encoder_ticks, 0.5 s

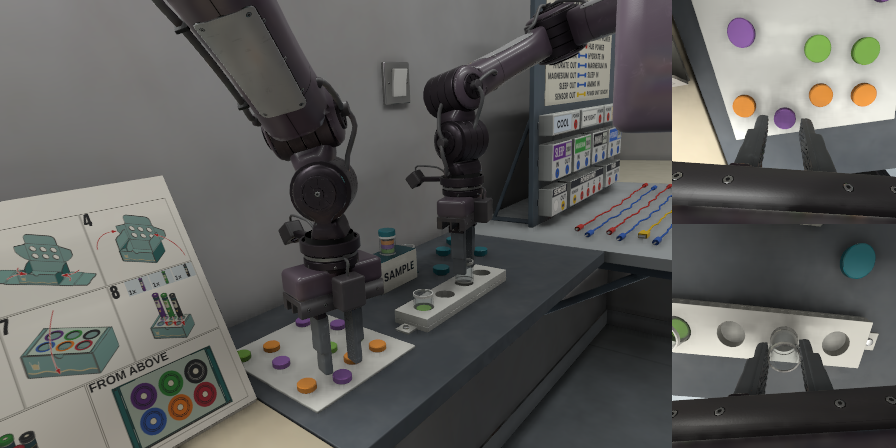R joints 85 26 -108 106 -72 -10 158, 393 -70 56, 0 0 -100, 20 -98 0, 29. L joints 92 58 -123 116 -61 -13 131, 371 254 36, 0 0 -100, -23 -97 0, 31. Torso joints 782. Base. Camera -10 601 324, 71 -67 -23, -70 -71 -9
3009,2341,823,3253,1229,1929,3845,29,3098,2709,646,3371,1355,1906,3540,31,782,0,0,2048

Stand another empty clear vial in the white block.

2993,2336,814,3235,1244,1916,3833,25,3098,2709,646,3371,1355,1906,3540,31,782,0,0,2048
